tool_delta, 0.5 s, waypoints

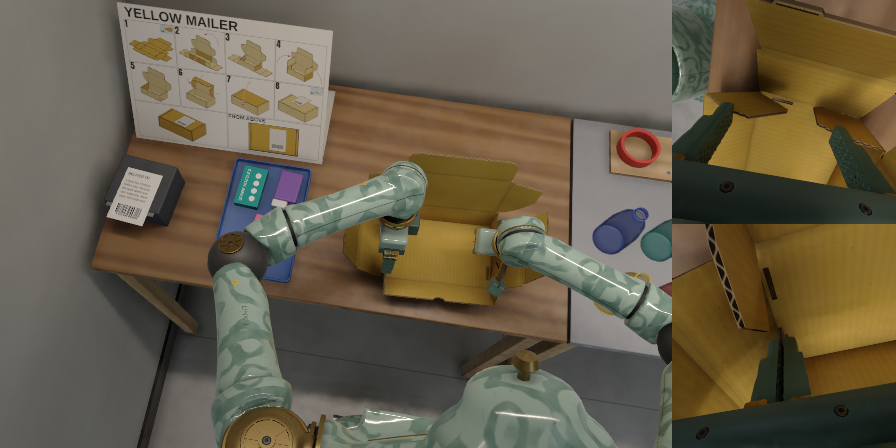R 330 1139 392, 4 95 30, -99 0 12, 3. L 112 1093 379, -2 99 -12, 10 12 99, 93. Base. Camera 1179, 1 93 36, 100 -1 0

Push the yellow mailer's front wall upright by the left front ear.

R500502504500516499497 L498518505501500500482 B500500500
